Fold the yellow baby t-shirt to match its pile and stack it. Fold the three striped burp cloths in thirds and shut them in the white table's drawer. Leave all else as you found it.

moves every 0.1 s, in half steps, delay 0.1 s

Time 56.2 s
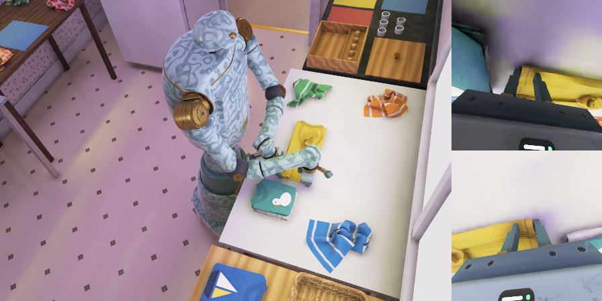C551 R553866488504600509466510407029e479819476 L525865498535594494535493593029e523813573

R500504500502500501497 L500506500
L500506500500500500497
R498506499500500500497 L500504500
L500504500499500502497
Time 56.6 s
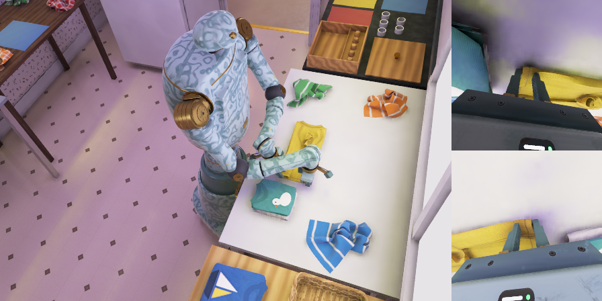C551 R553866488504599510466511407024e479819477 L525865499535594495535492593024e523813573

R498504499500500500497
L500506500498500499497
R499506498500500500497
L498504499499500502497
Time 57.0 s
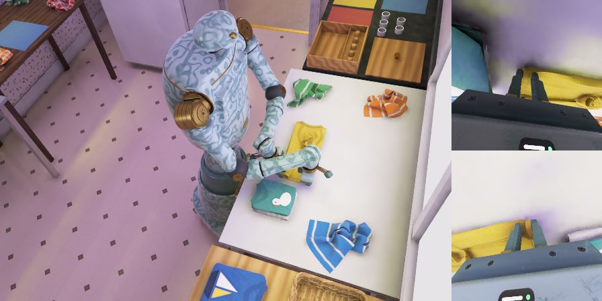C551 R553866488504599510466511407019e479820477 L525865499535594494535493594019e523813573

R499506498499500502497
L500506500499500502497
R499506498498500501497
L498504499500500500497
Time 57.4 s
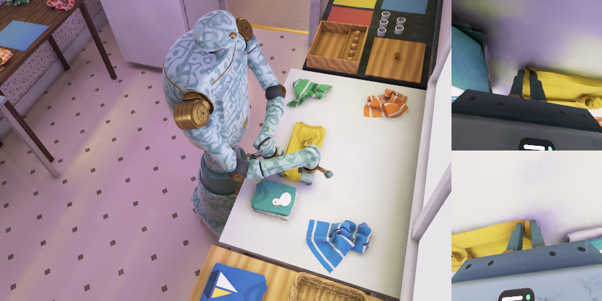C551 R553866489504599511466511407015e479820477 L525865499534594494535493594014e523813573

R499506498498500499497
L501506498500500500497
R497506495500500500497
L500506500499500502497
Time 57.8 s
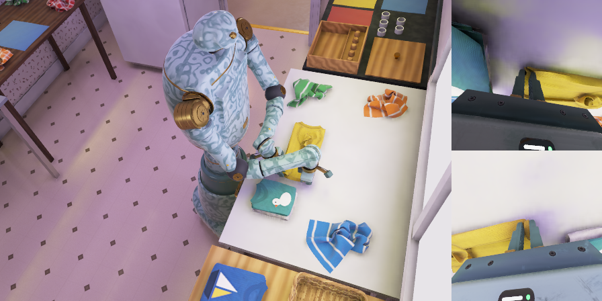C551 R553866489504599510466511407011e479820477 L525865499535594495535493593010e523813573

L498504499
R499506498498500501500
L500506500
L500506500
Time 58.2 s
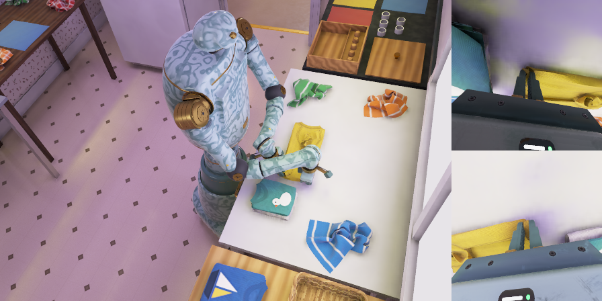C551 R553866488504599510466511407011e479820477 L525865499534594494535493594007e523813573

R499506498500500500497
R499506498500500500507
R499506498498500501507
L500504500
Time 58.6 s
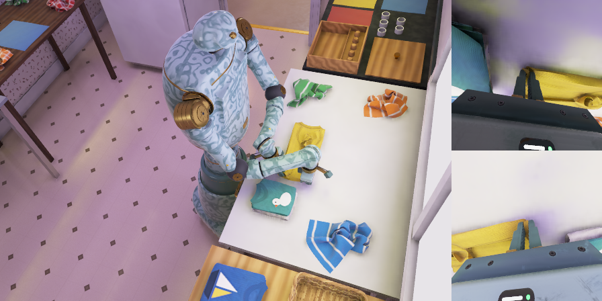C551 R553866488504599511466512407009e479820477 L525865499534594494535493594007e523813573

hold
hold
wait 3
R501496498500500500490 L499496502498500499500
R500486500e503498505 L499486502
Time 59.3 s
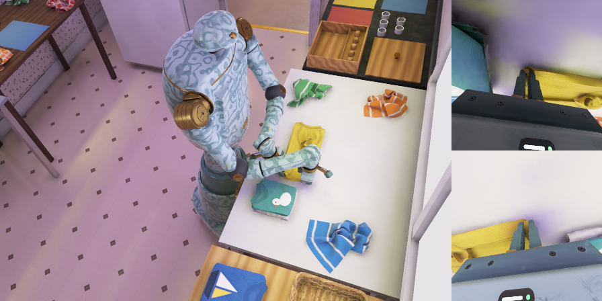C551 R553866488504599510466511407005e479820477 L525865499534594494535493594006e523813573

R503474503498502501500e507496510 L501476504496500501490
R504464509e511496511 L502466509495498503500
R505458512498500501500e514494508 L503462513496500501500
R504460514498500501500 L504462514496500501500
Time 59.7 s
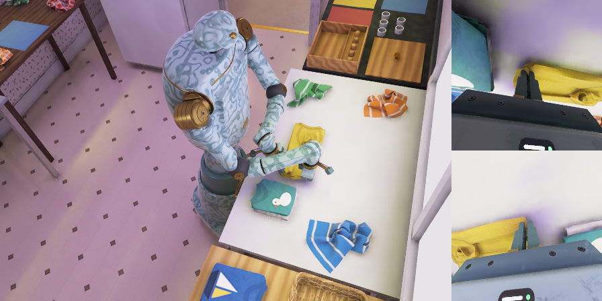C551 R553860489503600509465510407005e480819478 L525859500533594491534496594004e524813575

R504460516496500501500 L506462516496500501500
R504462516 L505464518496500501500
R505464518497500503500 L505466518496500501500
R507466519495500503500 L505466520495500503500
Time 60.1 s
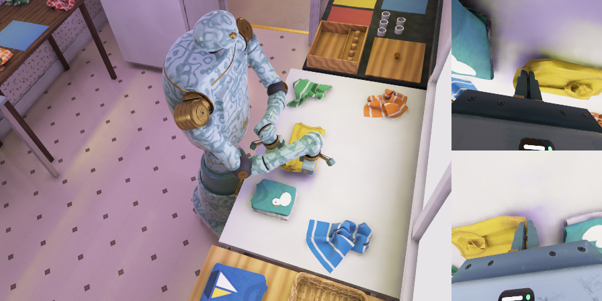C551 R554851493503600507465507407005e484817477 L527851503533594488535500594004e525814579

R508468523495500503500 L506468522
R508468525495500503500 L508468525496498501500
R507468527495500503500 L508470525496498501500e512500524
R507472527496500501500 L507472527495500503500
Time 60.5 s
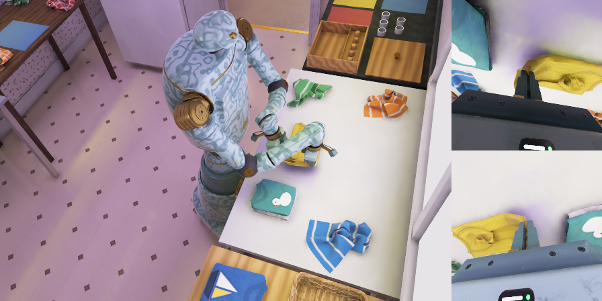C551 R556845497501600502465502406005e489813476 L528844508531594484534504594004e526815584

R508480523496500501500 L506478522
R506486516 L503486518498500501500
R502492509 L502494509
hold
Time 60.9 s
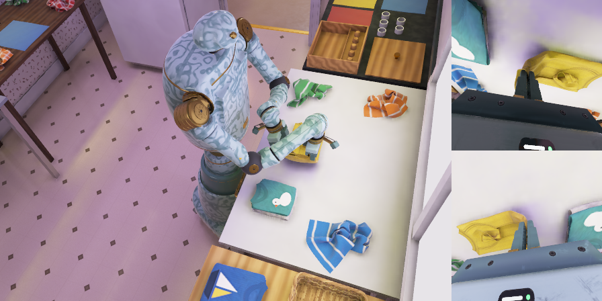C551 R557841502500600500465500406005e493810477 L529840512530594482535507594004e528815588

hold
hold
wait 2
B500506500
B500517500
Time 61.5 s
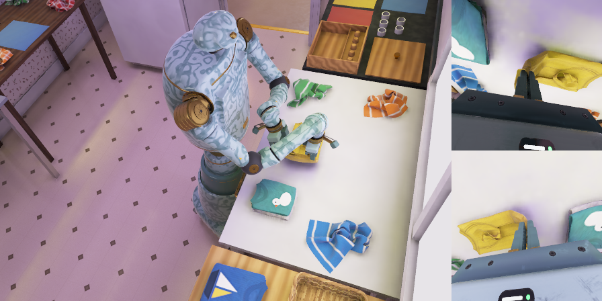C551 R557841502500600500465500406005e494810477 L529841512530594482535507594004e529815589

B499529500
R502498507498498501500 B499538500
L501498504 B499546500
B499551500
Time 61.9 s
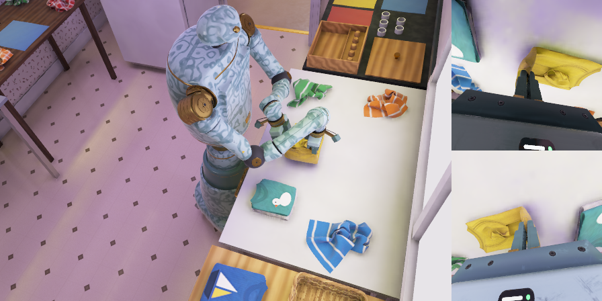C551 R562841514500600500465500406005e499809492 L533840525530594482535507594004e534815604

B499553500
B499551500
B499547500
B499540500
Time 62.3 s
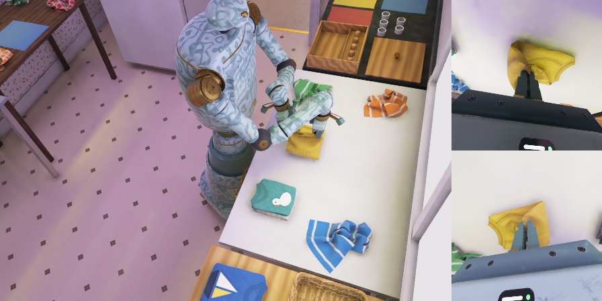C551 R568841533500600500465499406005e505810507 L540840543530594482535507594004e539815619

B499530500
B499519500
hold
hold
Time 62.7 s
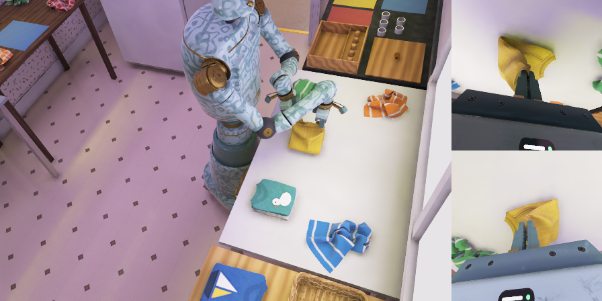C551 R573841546500600499465499406005e509809520 L544840556530594482535507594004e544815632

hold
hold
hold
hold
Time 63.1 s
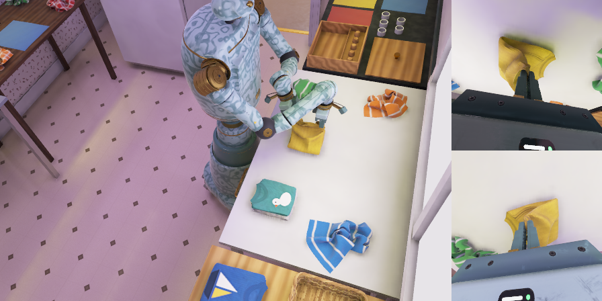C551 R572841546500600500465500406005e509810520 L544840556530594482535507594004e544815632

hold
hold
R502504507496500501500 L502504507498500501500
R504508514491500502500 L504510514493500502500
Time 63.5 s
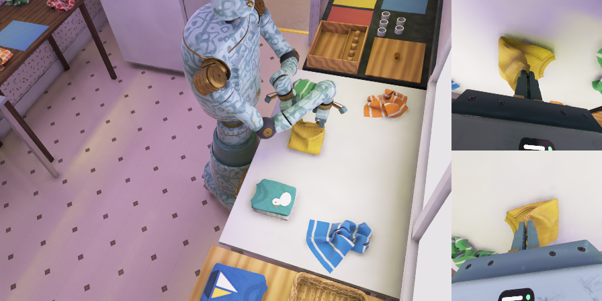C551 R572841546500600500465500406005e509810520 L544840556530594482535507594004e544815632

R507514521488500505500 L507516521489500503500
R508520523486500506500 L506522522486500504500
R508522523484500506500 L506524522486500504500
R507524521484500504500 L507526521486500504500
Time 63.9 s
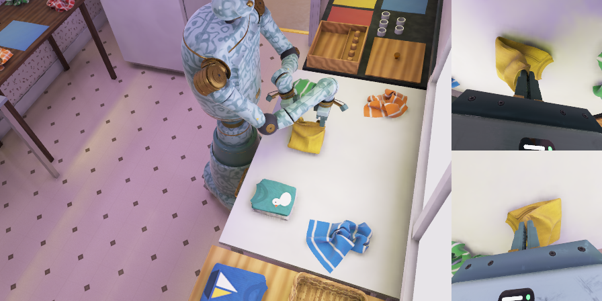C551 R574844550496599490465489407005e513807527 L546845560527593475534515593004e545815644

R505526518484500504500 L505526518486500504500
R503528518486500504500 L506528516486500504500
R504528516486500504500 L504530516486500506500
R504530516486500504500 L504532516486500506500
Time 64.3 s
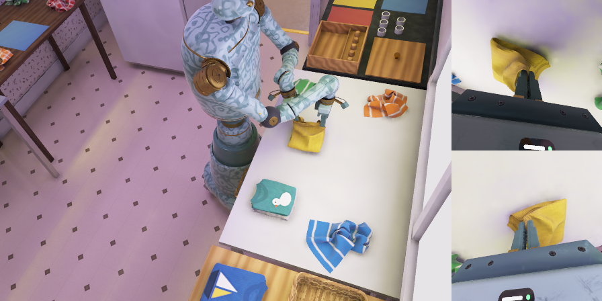C551 R575850554492598480466478409005e515806535 L547851564524591466533525591004e545815655

R504532514486498504500 L504532514486500504500
R503534511486498504500 L503532511486502504500
R502528507489500503500 L500526506489502503500
R501518504493500502500e507490512 L501518504491500502500
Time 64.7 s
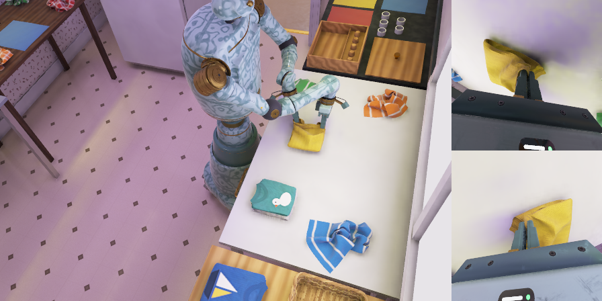C551 R576857556489595471467469411005e516804542 L548857566521588458533534588003e544815662

R499508502e506494500
hold
hold
hold
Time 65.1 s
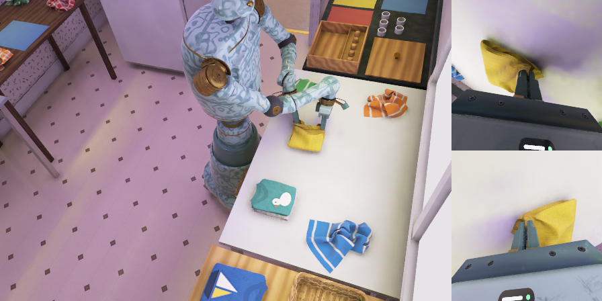C551 R576859557488594468468466412005e517803544 L548860567520587455532538587003e543815665

hold
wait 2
R499498502501500498521 L499500502502500501522
R501498504503500497500 L501498504504500499500
R503498505505502497500 L502498507507500498500
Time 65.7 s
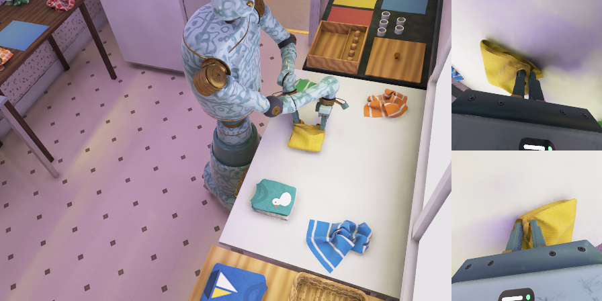C551 R576859557489594469467467411026e517803544 L548860568520588456532536587025e543815664

R504496507507502498500 L502498509509500498500
R504496509507500498500 L502498509509500498500e510494494
R504498509507498498500 L502498509507500498500
R502500507505500497500 L502498507
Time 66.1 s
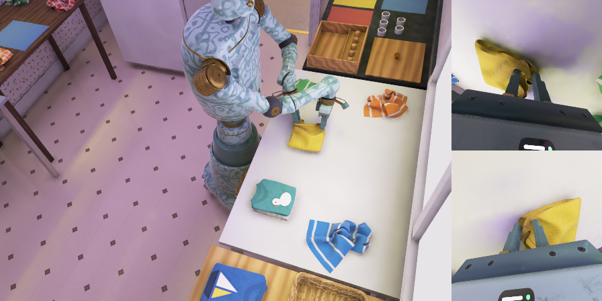C551 R577859559490596473466471410026e516803544 L549859569521589461533531589025e544814663

R500500506504500499500 L503498505502500499500
hold
hold
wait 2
R504498509505500497500 L502500509507500498500
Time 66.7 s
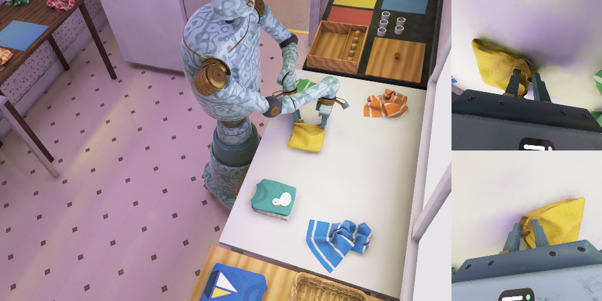C551 R577859560491597476466474410026e516804544 L549859570522590462533529590025e545814663

R507498521512500495500e497504497 L505500518512500495500
R509498527519500491500e494508492 L508498525516500494500
R511496528522500489500e490512493 L510496532521500493500
R509490521522500489500 L509492534521504491500
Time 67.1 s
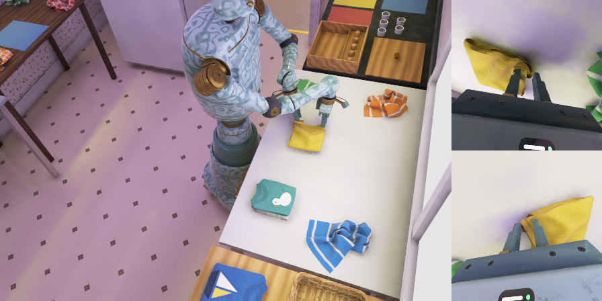C551 R579858564495599485465485407026e515805543 L551859574525592471534520592025e546813663

R505484512517500490500 L509486536521508491500
R503476505513500491500 L509478536519512491500
R502466501509500490500 L507470533517514492500
R498462491507500491500 L507464535516520494500
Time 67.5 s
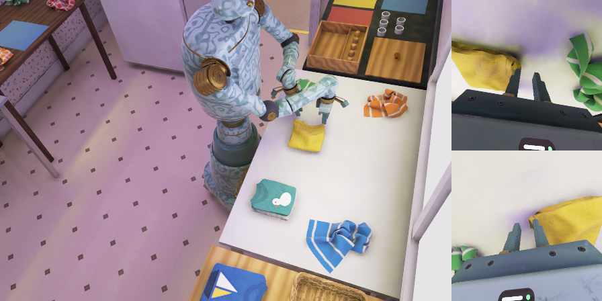C551 R580855566501600496465497406026e512808542 L552856581529594481540506592025e547812663

R493460481504500493500 L507460535516524494500
R484456467504500493500 L505454535514524494500
R479454457504500493500 L504450537514524494500
R478462461 L504456530512520495500
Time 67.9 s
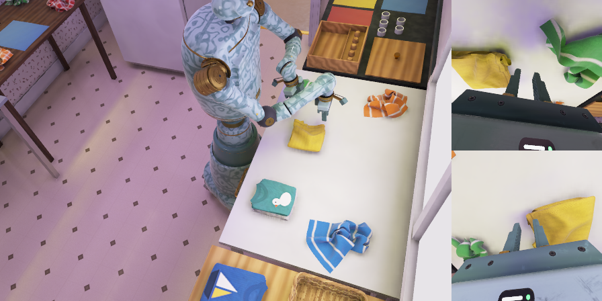C551 R579847562508600500465503406026e510810535 L554848588531594486554495584025e551808666

R483472470501500498500 L503468519509514498500
R492486483 L501484511504506499500
R498496493500500500500
hold
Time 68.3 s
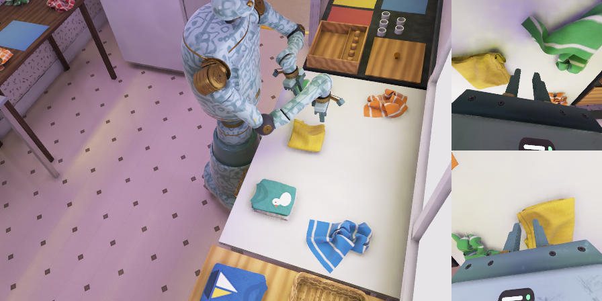C551 R575841556510599501465505406026e508811526 L555840593532594489563488577025e554805668

hold
R485500486504500501514
R471500471506500500500
R457504455510500501500
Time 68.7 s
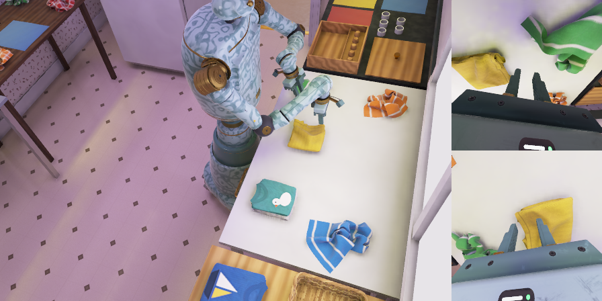C551 R574841554510599503465507406040e507812525 L555841593532594489563488577025e554805668

R448508448512498503500
R446512448513498504500
R451514453513500504500
R456518459513500504500
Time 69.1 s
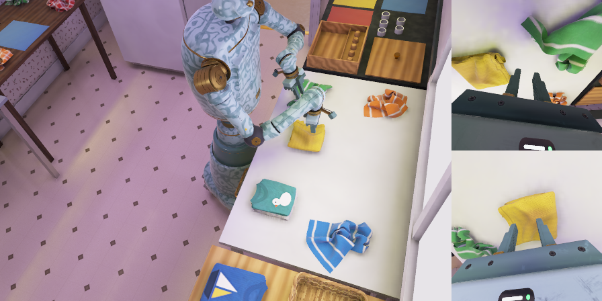C551 R563842543509599512466515407040e497817516 L554841593532594489563488577025e554805668

R458522463514498502500
R463534469513498499500e445526512
R468544474509500498500e447528535
R476546483506500500500e459524544
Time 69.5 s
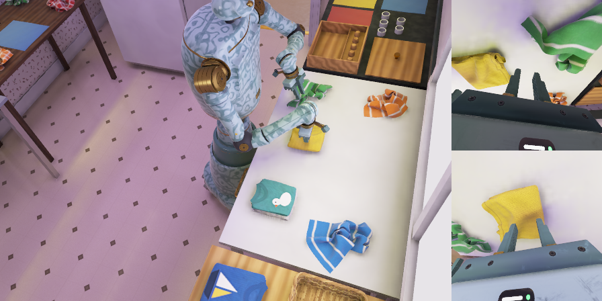C551 R555848536508597522467524409040e485822514 L554841593532594489563488577025e554805668

R484536489504500499500e474516542
R491520493
hold
R500500500
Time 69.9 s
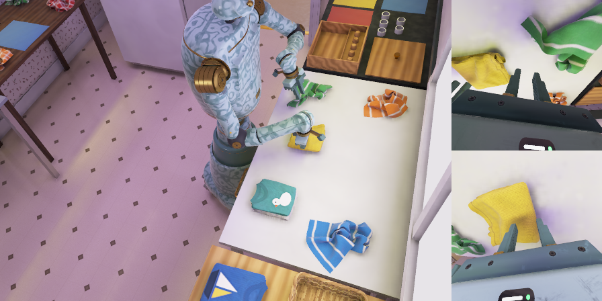C551 R552855534509596525467526410040e479825522 L554841593532594489562488577025e554805668

hold
R499500502
R499506502
R500512500
R500518500
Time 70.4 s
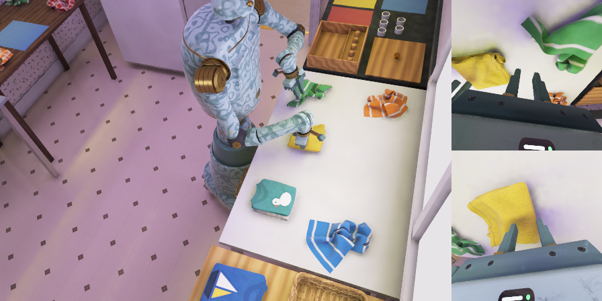C551 R552856534509597525467526409040e479825522 L554841593532594489562488577025e554805668

R498524499e495506526
R498526499e497506532
R500524500e498504531
R500520500
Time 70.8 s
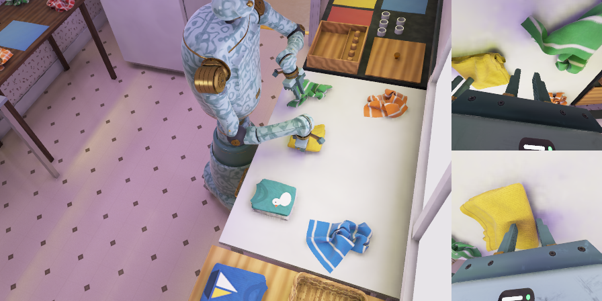C551 R552861534509596525466526410040e478827528 L554841593532594489562488577025e554805668

R498514499498500499500
hold
R500502500
hold
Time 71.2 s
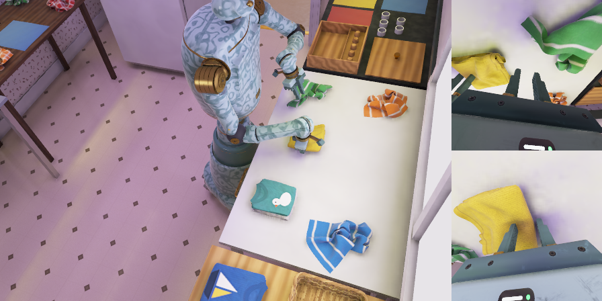C551 R552863533509597524467526409040e477827530 L554841593532594489562488577025e554805668

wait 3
R500502500
R500504500
R499504502
R499504502
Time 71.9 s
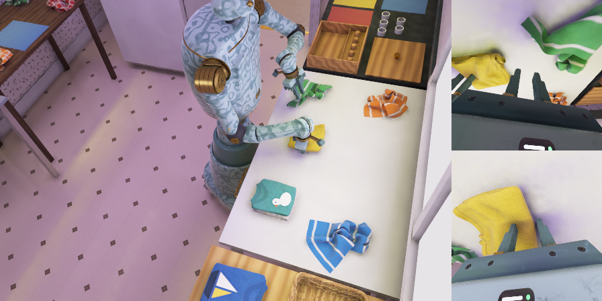C551 R553864533509597524467526409040e477827530 L554841593532594489562488577025e554805668

R499504502
R499506502
R499506502
hold
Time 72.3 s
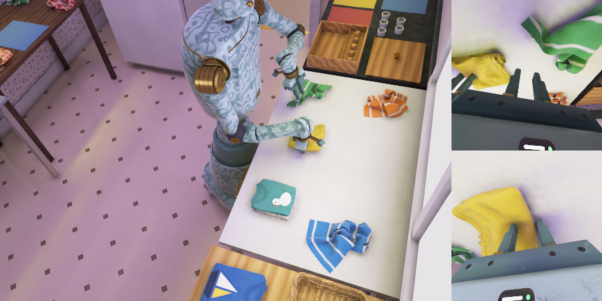C551 R553864534509597524467526409040e477827531 L554841593532594489562488577025e554805668

hold
hold
R499506502502500501497
R499504502
R499504502502500501497
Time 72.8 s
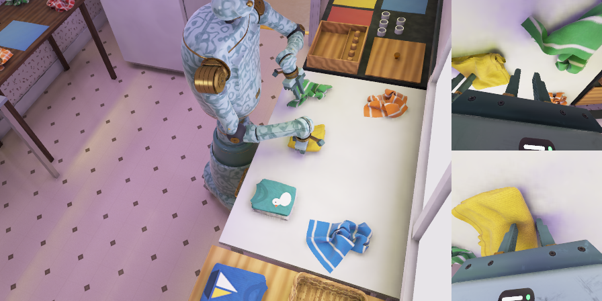C551 R552865533509597523466525409037e478827531 L554841593532594489562488577025e554805668

hold
R499502502500500500497
hold
R499502502502500501497
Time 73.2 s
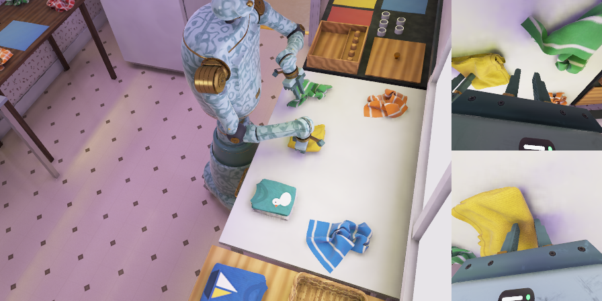C551 R552865534509597523466525409032e478827531 L554841593532594489562488577025e554805668

hold
R500504500500500500497
hold
R500504500500500500497
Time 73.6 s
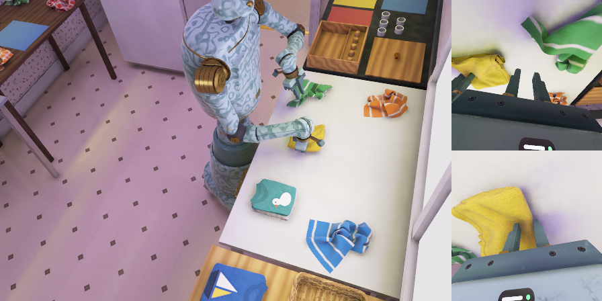C551 R552865534509597524466525409027e478827531 L554841593532594489562488577025e554805668

hold
R500502500500500500497
R500504500
R500504500500500500497
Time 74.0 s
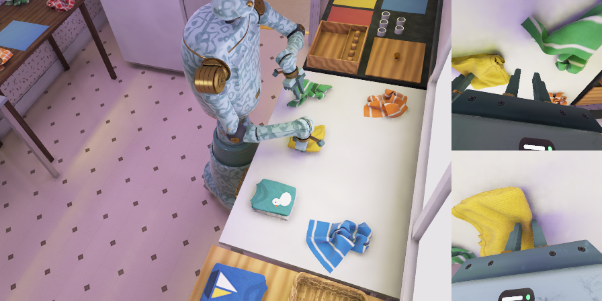C551 R553865534509597524466525409022e478827531 L554841593532594489562488577025e554805668

hold
R500504500500500500497
hold
R498504499500500500497
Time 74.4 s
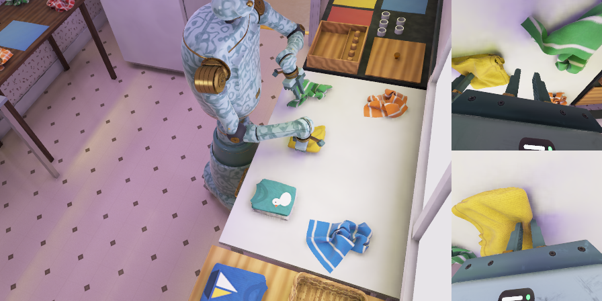C551 R553865534509597524466526409018e478827531 L554841593532594489562488577025e554805668

hold
R498504499498500501497
hold
R498506499500500500497
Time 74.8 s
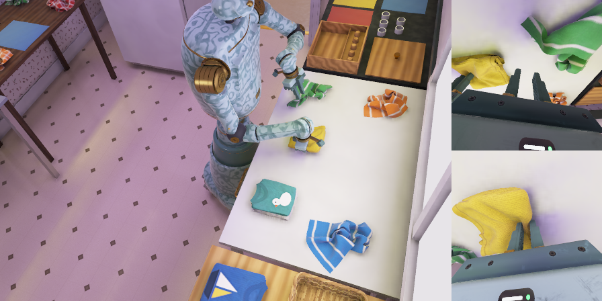C551 R553865534509597524467526409014e478827531 L554841593532594489562488577025e554805668

R499506498500500500500
hold
hold
R498504499
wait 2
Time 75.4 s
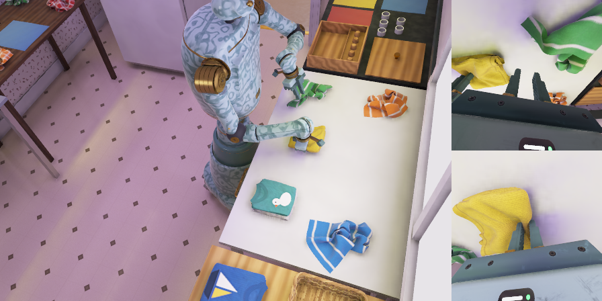C551 R553865534510597524467526409013e477827531 L554841593532594489562488577025e554805668

hold
hold
R498506499
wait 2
R499496498499500502494
R498486499499500502494
R500476500498500501500
R500466500
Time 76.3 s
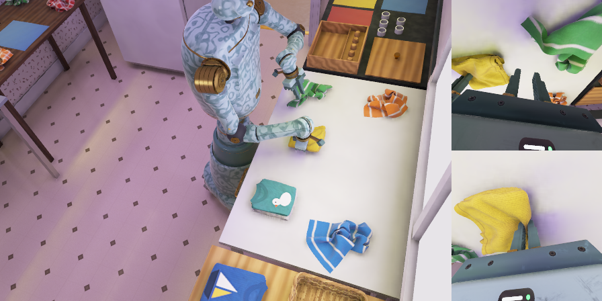C551 R553863534509597524467526409006e478827530 L554841593532594489562488577025e554805668

R502460501495500503500
R501460502495500503500
R501460504495500503500
R502460507
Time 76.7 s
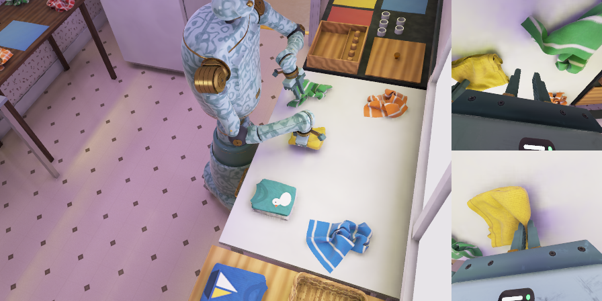C551 R553855535508597521466522409006e481825524 L554841593532594489562488577025e554805668

R504460507496500501500
R502462507496500501500
R504462509495500503500
R504464509
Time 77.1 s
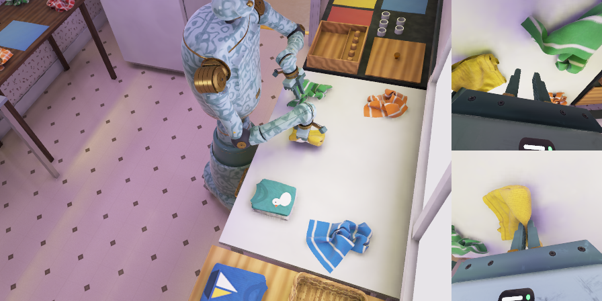C551 R553848536507598518466519408006e484824519 L554841593532594489562488577025e554805668

R504470509498500501500
R502478507
hold
hold
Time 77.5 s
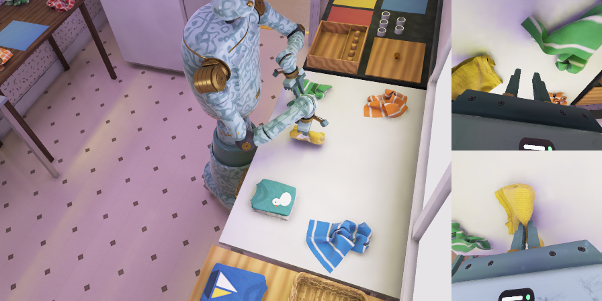C551 R554842538506599516466517408006e488821514 L554841593532594489562488577025e554805668

hold
hold
R500496500 L500496500
R500484500e501486502 L500484500e506478502
R500468500e499470510 L500468500e506458502
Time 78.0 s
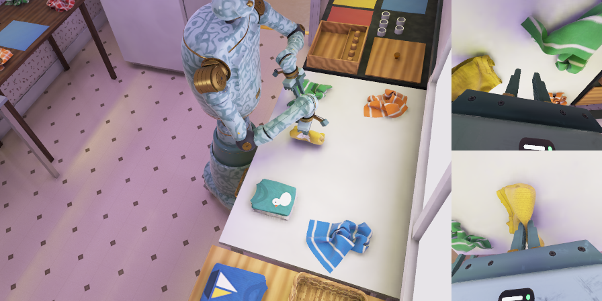C551 R554841538505599516466517408006e489819514 L554840593532594489562488577025e555803668

R498454499e499458512 L498454501e503446503
R498446501e500452506 L498446501e504444499
R498448501e500452506 L498448499e504444501
R500454500e499456510 L501456498e499448502
